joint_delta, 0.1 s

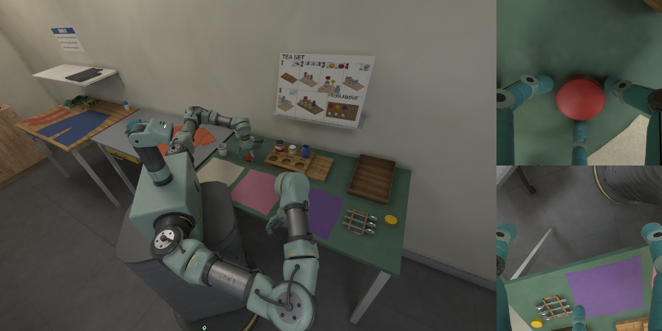R joints 97 43 -75 119 -124 132 120, 410 -190 197, 0 0 -100, 0 100 0, 142, tips 0 -82 147, 71 41 147, -71 41 147. L joints 99 84 -113 112 -124 91 -71, 369 486 16, 3 3 -100, 31 -95 -2, 66, tips 0 41 146, 36 -21 147, -36 -20 146. Torso joints 273. Base. Camera 271 -587 892, 6 75 -66, 97 -19 -13

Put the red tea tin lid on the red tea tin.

L499498500495506499496499t500500500i500500500m500499501 B500500500
